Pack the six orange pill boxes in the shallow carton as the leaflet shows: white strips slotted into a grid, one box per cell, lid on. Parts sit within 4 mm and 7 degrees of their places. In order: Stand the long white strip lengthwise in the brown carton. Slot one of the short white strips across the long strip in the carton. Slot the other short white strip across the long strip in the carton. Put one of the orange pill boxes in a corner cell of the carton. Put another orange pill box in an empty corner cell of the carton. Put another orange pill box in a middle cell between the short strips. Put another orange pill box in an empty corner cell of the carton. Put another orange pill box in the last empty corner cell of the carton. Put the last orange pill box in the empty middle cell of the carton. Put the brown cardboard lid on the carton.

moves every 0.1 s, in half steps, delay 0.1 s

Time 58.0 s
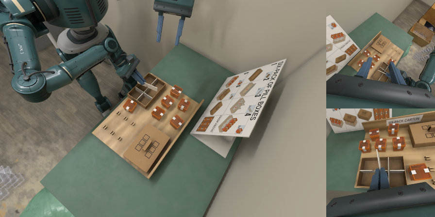C564 R492662364564570469455501411002e406615322 L510594352488577437402500518048e529602441

R519506533498526499500
R511510524500516500500
R506512512500508500500
R500512503
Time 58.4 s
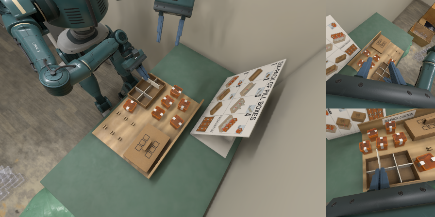C564 R495664370558570458440501420002e421620331 L510594352488577437402500518048e529602441

R500506500
hold
hold
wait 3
R500504500505500507500
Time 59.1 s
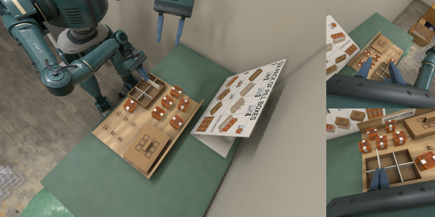C564 R495664370558570458440501420002e421620331 L510594352488577437402500519048e529602441

R502506501508500512500
R503508500508500512500
R503510500507500508500
R501510498
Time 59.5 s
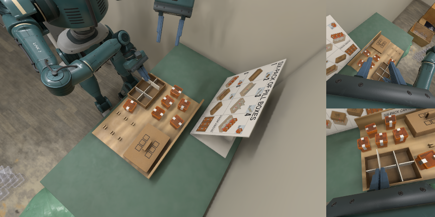C564 R496666370553576462440501420002e421620331 L510594352488577437402500518048e529602441

R501510498498500499500
R500512500493500492500
R499514502490500487500
R497520503493500489500
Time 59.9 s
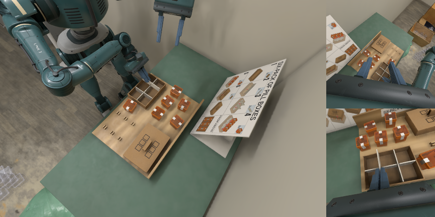C564 R496668370555573460440501420002e421622332 L510594352488577437402500518048e529602441

R497526500495500493500
R497528500
R499524502
R499516502
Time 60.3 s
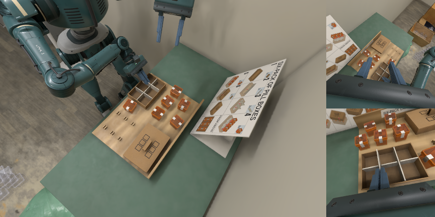C564 R495673370558569457440501420002e420626332 L510594352488577437402500518048e529602441

R500506500
hold
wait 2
R500502500500500500520
hold
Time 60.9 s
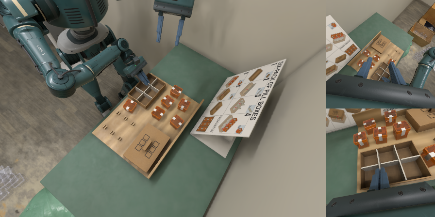C564 R495675370558569458440501420005e420626332 L510594352488577437402500519048e529602441

hold
hold
hold
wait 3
R495474503e503482497
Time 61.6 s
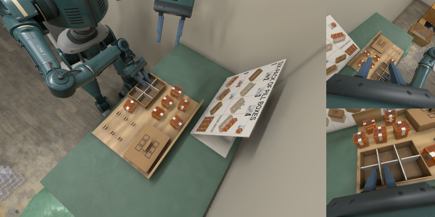C564 R495675370558569458440501420022e420626332 L510594352488577437402500518048e529602441

R495450506e507468495
R523436500498498496500
R557442490497496495540
R586462479495496493540
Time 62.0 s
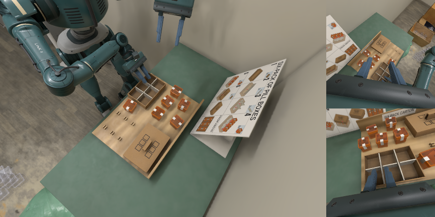C564 R496666371559568458441502420022e422621332 L510594352488577437402500518048e529602441

R599484472493494492540
R602496469492494491534
R599500469493494489500
R585506474495496491500
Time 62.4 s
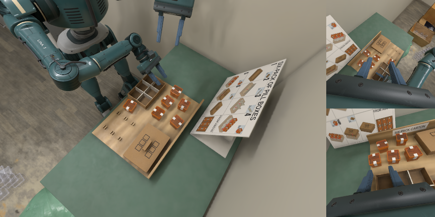C564 R519661365565563457444501417053e429619338 L510594352488577437402500518048e529602441

R569510478497496495500e524498524
R543512485e513502516
R519512492500498497500e507504508
R504512498e499508502
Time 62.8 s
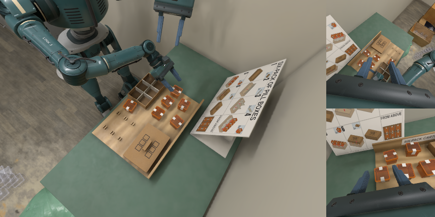C564 R531663361567560457446501416065e433619342 L510594352488577437402500518048e529602441

R501504498498500499500
hold
hold
hold
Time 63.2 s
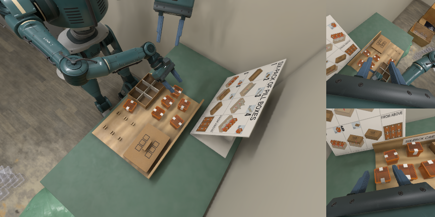C564 R532664360568559457446501416065e433620342 L510594352488577437402500519048e529602441

R503514500
R507528498
R508534496
R508528493500500500460
